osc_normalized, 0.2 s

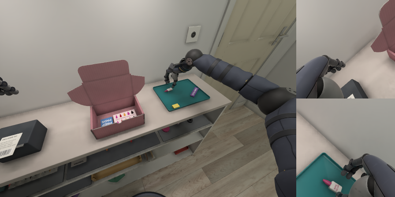R 680 -186 880, 1 -1 -100, 91 41 0, 36, tips 15 21 124, 24 72 126, 6 73 126, -10 40 66, -22 39 60. L 365 368 1064, 0 0 -100, -98 -17 0, 96, tips 15 12 123, 21 -106 124, 4 -106 125, -13 -107 122, -28 -104 102. Base. Head -5 43. Camera 133 -7 1274, 73 -6 -68, -8 -100 0

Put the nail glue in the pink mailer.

[0.000, 0.000, 0.000, 0.000, 0.000, 0.000, 0.24, 0.000, 0.000, 0.000, 0.000, 0.000, 0.000, 0.000, 0.000, 0.000, 0.000, 0.000, 0.000, 0.000, 0.000, 0.000, 0.000, 0.000, 0.000, 0.000, 0.000, 0.000, -1.00, 0.000, 0.000, 0.000, 0.000, 0.000, 0.000, 0.000, 0.000, 0.000, 0.000, 0.000, 0.000, 0.000, 0.000, 0.000, 0.000, 0.000, 0.000, 0.000, 0.000]
